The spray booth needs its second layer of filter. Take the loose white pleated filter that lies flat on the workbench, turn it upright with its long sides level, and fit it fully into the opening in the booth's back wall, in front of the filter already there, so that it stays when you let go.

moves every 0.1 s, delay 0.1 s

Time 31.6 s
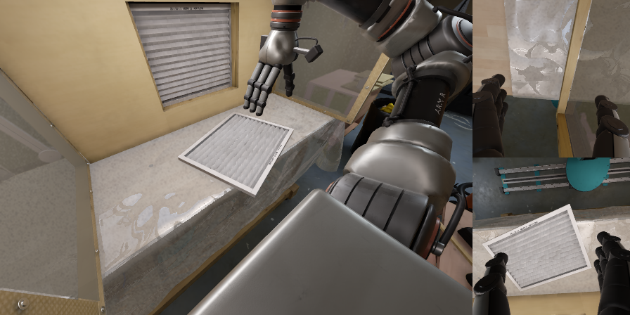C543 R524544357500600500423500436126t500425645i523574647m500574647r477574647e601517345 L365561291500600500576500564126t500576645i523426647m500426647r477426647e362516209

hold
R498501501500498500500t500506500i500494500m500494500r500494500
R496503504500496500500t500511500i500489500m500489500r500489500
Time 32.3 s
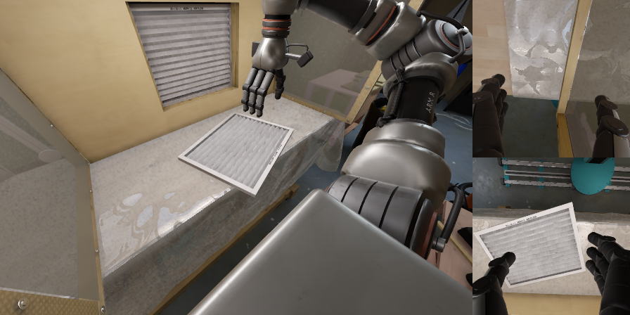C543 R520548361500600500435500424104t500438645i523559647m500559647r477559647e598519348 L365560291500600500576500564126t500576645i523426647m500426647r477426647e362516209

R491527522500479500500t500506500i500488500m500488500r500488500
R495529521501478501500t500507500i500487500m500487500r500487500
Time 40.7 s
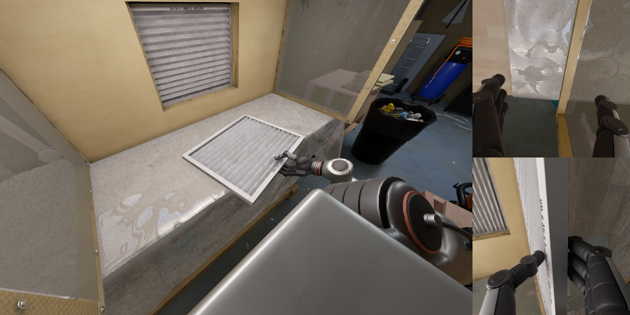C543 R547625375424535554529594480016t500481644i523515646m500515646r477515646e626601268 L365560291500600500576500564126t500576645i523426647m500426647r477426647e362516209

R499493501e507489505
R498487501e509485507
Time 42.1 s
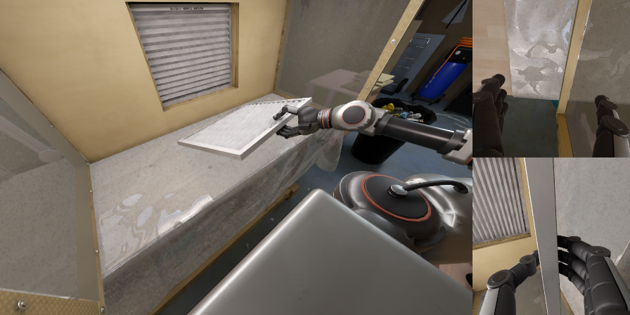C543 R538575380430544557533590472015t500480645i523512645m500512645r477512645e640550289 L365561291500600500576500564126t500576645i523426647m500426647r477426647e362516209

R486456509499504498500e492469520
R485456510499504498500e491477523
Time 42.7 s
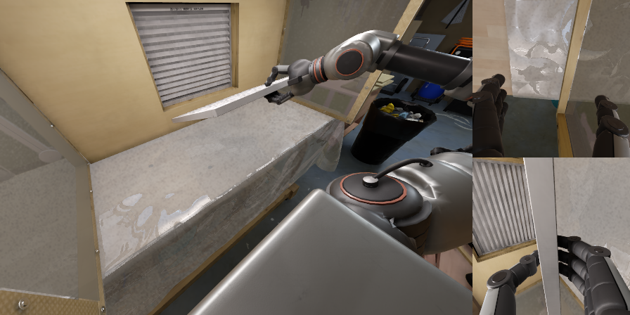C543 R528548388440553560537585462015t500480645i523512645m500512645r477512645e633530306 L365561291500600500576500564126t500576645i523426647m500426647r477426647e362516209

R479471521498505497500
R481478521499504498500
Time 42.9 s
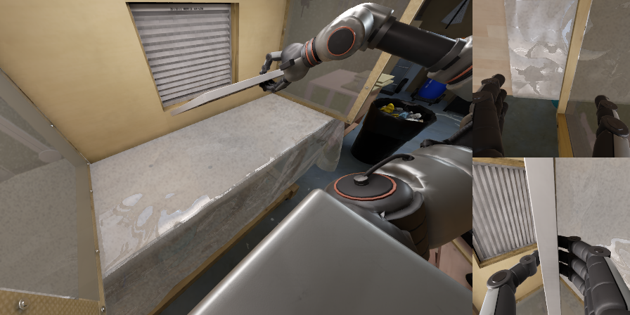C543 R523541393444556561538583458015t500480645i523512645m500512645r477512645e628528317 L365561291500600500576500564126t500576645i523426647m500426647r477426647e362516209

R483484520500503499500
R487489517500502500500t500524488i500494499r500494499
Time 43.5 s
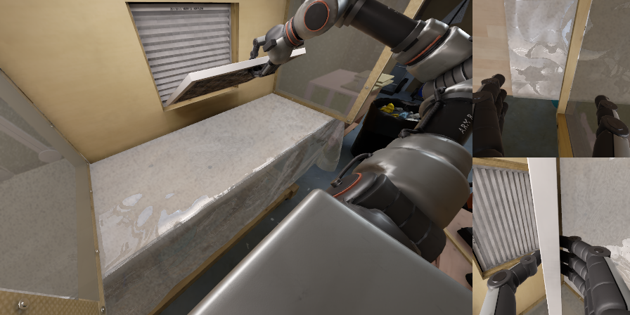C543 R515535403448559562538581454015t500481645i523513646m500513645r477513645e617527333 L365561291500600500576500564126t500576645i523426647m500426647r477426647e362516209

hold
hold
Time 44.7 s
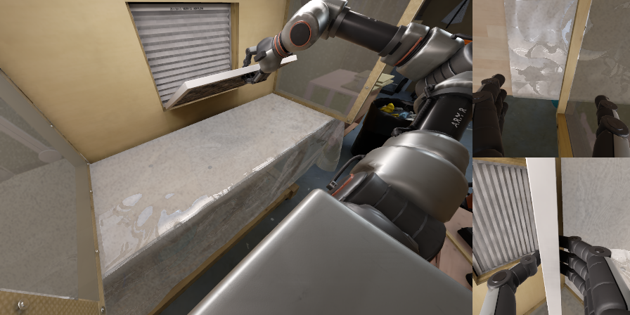C543 R510543408447558561537581455015t500481645i523513645m500513645r477513646e614525336 L365561291500600500576500564126t500576645i523426647m500426647r477426647e362516209

R493504508
R494501507
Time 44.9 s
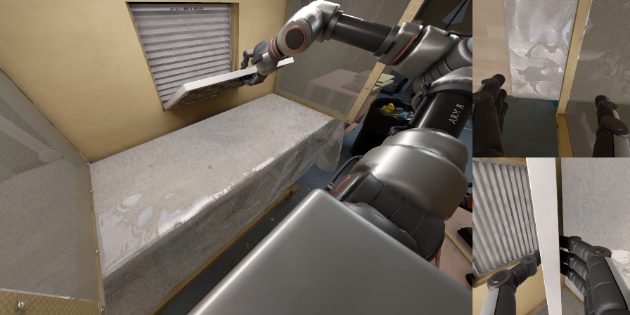C543 R508545410447558561537581455015t500481645i523513645m500513645r477513646e612523337 L365561291500600500576500564126t500576645i523426647m500426647r477426647e362516209

R495501505
R496500504
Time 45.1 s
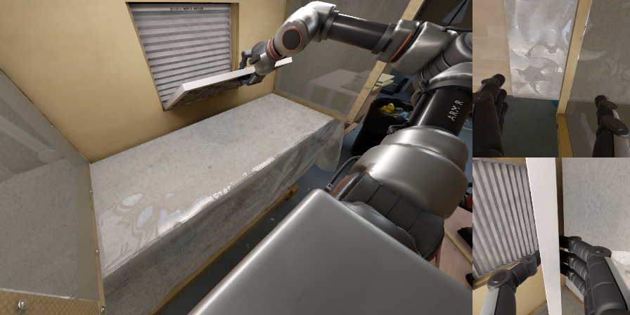C543 R506545412447558561537581455015t500481645i523513645m500513645r477513646e611521338 L365561291500600500576500564126t500576645i523426647m500426647r477426647e362516209

R496500502
R496500500
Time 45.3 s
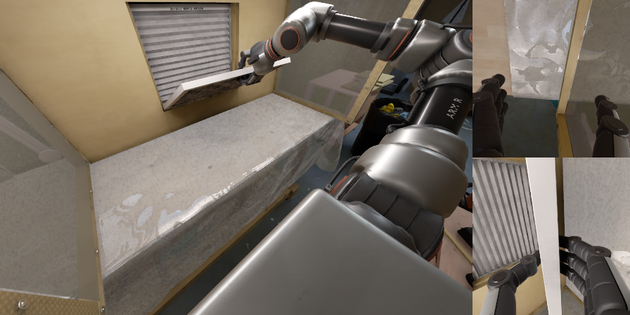C543 R506545413447558561537581455015t500481645i523513645m500513645r477513646e610520338 L365561291500600500576500564126t500576645i523426647m500426647r477426647e362516209

R496500498t500524488i500493499m500493499
R496500498
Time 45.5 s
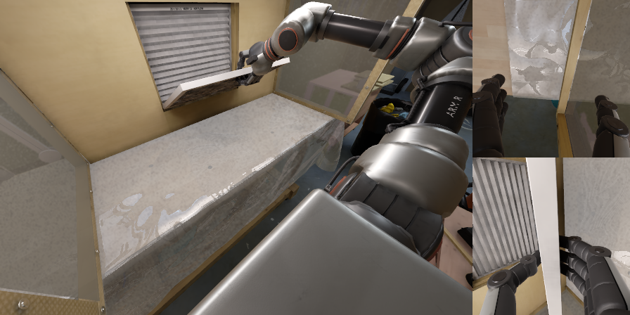C543 R505545413447558561537581455015t500481645i523513645m500513645r477513646e609519338 L365561291500600500576500564126t500576645i523426647m500426647r477426647e362516209

R498500502500499501500
R500500506500498501500
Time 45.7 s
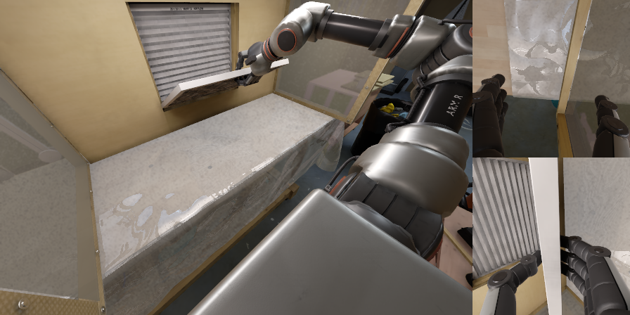C543 R504545412446558561537581455015t500481645i523514646m500514646r477513646e608518338 L365561291500600500576500564126t500576645i523426647m500426647r477426647e362516209

R500501509501498501500i500491497
R499502511501498500500
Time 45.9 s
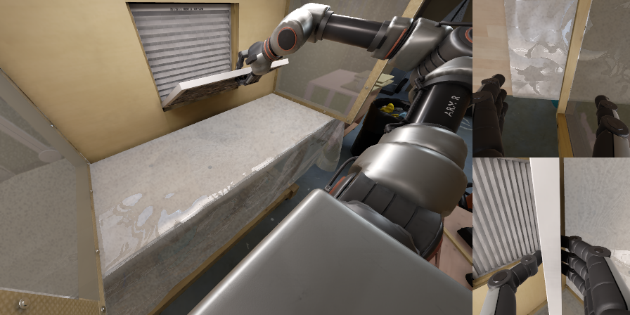C543 R504545414445558560537581455015t500482644i523514646m500514646r477514646e608519339 L365561291500600500576500564126t500576645i523426647m500426647r477426647e362516209

R497503510
R496503507
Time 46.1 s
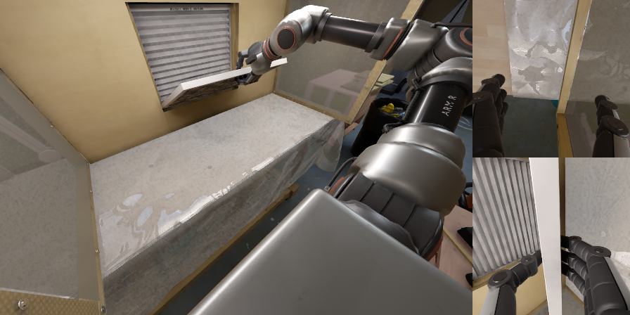C543 R504546416445558559538581456015t500482644i523514646m500514646r477514646e607519340 L365561291500600500576500564126t500576645i523426647m500426647r477426647e362516209

R496504506
R495505506
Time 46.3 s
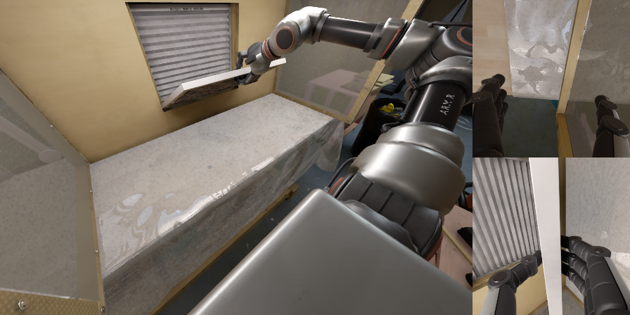C543 R503546417445558560538581456015t500482644i523514646m500514646r477514646e607519341 L364561291500600500576500564126t500576645i523426647m500426647r477426647e362516209

R493507508
R492509509
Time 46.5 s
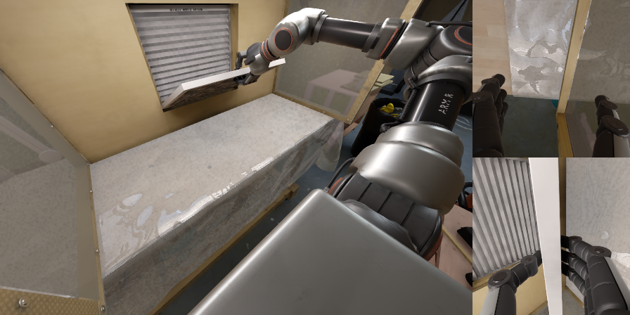C543 R503546418444558560538582456014t500482644i523514646m500514646r477514646e605519342 L364560291500600500576500564126t500576645i523426647m500426647r477426647e362516210

R493509508
Rt500519491i500489496m500489496r500489496
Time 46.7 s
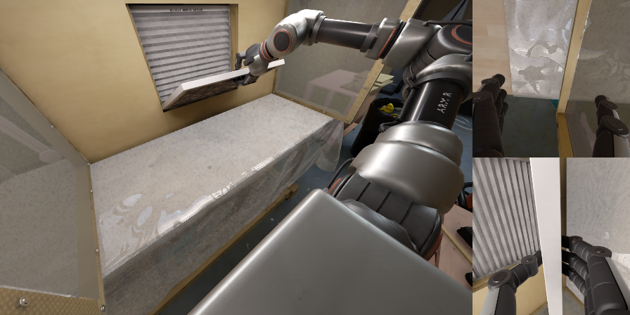C543 R502547419445558560538582456014t500483644i523515646m500515646r477514646e605518342 L364560291500600500576500564126t500576645i523426647m500426647r477426647e361516210

hold
hold
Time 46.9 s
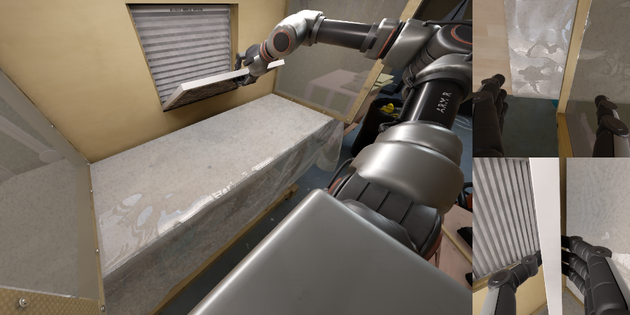C543 R502547419444558560538582456014t500482644i523514646m500514646r477514646e605518342 L364560291500600500576500564126t500576645i523426647m500426647r477426647e362516210

R494502508501500501500
R492497510
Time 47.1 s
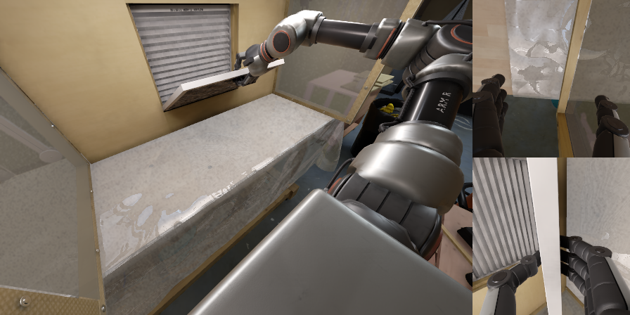C543 R502547419444557560538582457014t500482644i523514645m500514646r477514646e605518342 L364560291500600500576500564126t500576645i523426647m500426647r477426647e362516210

R489490513501500501500
R486484516502501501500
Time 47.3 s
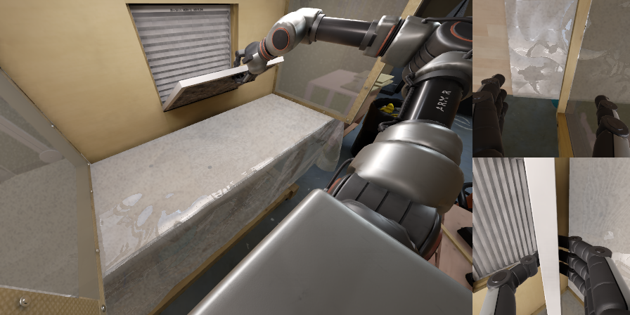C543 R501545421444557560537582457014t500482644i523514645m500513645r477513645e604517343 L364560291500600500576500564126t500576645i523426647m500426647r477426647e362516210

R482479520503501501500t500521490i500491498m500491497r500492497
R479476523504501502500
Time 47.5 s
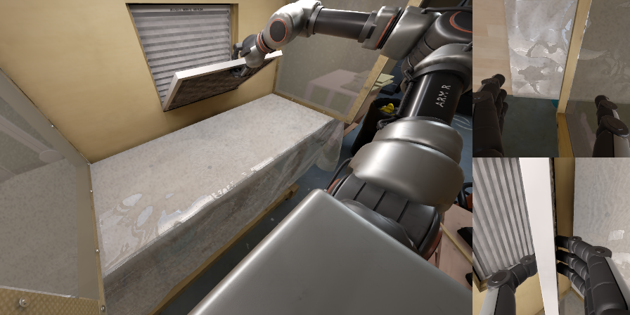C543 R498539423444555562536583458014t500481644i523513644m500513645r477512645e601514343 L364560291500600500576500564126t500576645i523426647m500426647r477426647e362516210

R478476525505502504500i500493499m500493499r500494499
R477477526506502505500
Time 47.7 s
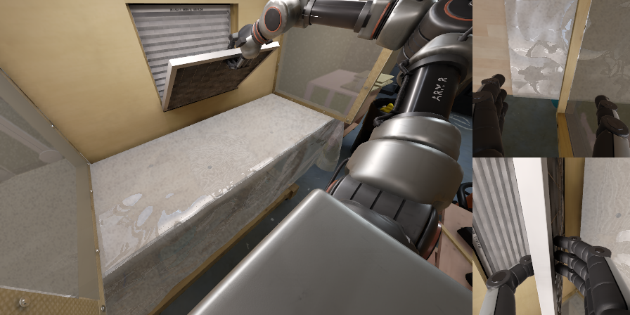C543 R495533427444553564535585460015t500479645i523512644m500512644r477511643e596510344 L364560291500600500576500564126t500576645i523426647m500426647r477426647e362516210

R477479526507501505500t500524489i500495500m500496500r500496501
R477482525506501505500t500519492i500497500m500497500r500497500
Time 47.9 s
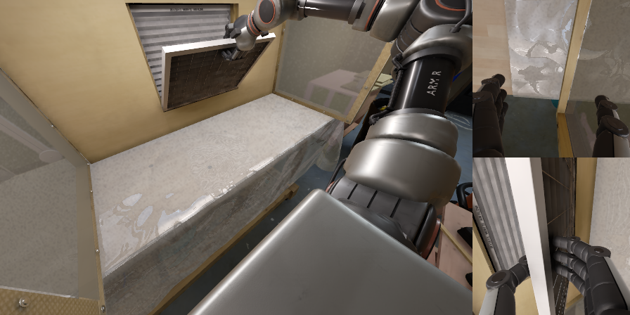C543 R491527432443549566531587463015t500478646i523511644m500511644r477511643e591506345 L364560291500600500576500564126t500576645i523426647m500426647r477426647e362516210

R477484525507501505500t500508497i500499500m500499500r500499500
R477486525508500506500t500501500i500498500m500498500r500498499
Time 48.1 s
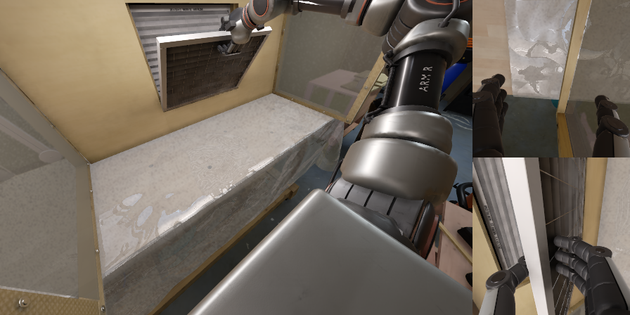C543 R487523437443546567530589464019t500477646i523514644m500514644r477514644e586504347 L364560291500600500576500564126t500576645i523426647m500426647r477426647e362516209

R478487525509500507500t500501499i500498499m500498499r500498499
R480488524509500507500t500503498i500498499m500498499r500498499
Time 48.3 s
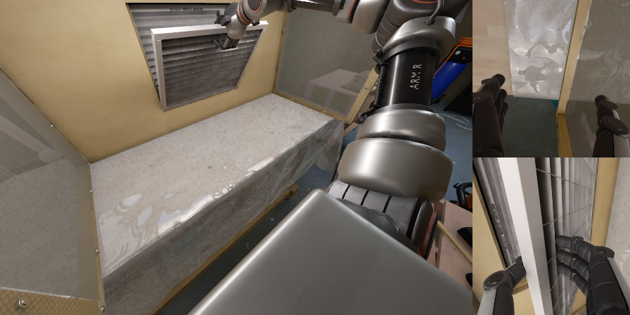C543 R483519441441543569528590467028t500470647i523516645m500516645r477516644e582504349 L364560291500600500576500564126t500576645i523426647m500426647r477426647e362516209

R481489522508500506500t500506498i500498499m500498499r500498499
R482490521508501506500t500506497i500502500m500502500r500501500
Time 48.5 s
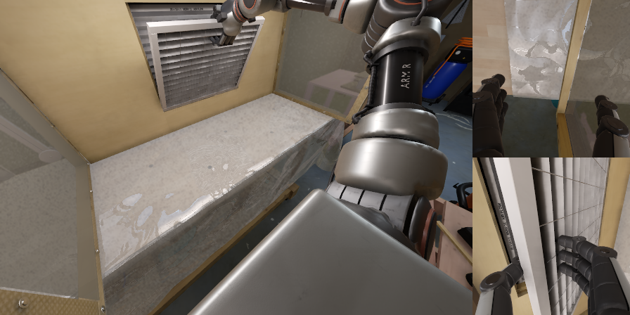C543 R479517445440540569526592469036t500465647i523519644m500519645r477519644e578504351 L364560291500600500576500564126t500576645i523426647m500426647r477426647e362516209

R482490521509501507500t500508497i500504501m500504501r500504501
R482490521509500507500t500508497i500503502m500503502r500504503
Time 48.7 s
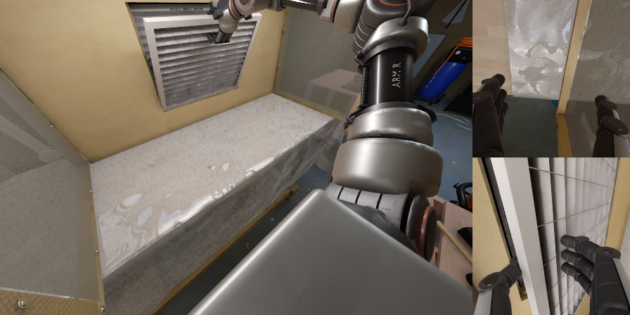C543 R476515449440538570525592471043t500463647i523524645m500524645r477523644e573504353 L364560291500600500576500564126t500576645i523426647m500426647r477426647e362516209

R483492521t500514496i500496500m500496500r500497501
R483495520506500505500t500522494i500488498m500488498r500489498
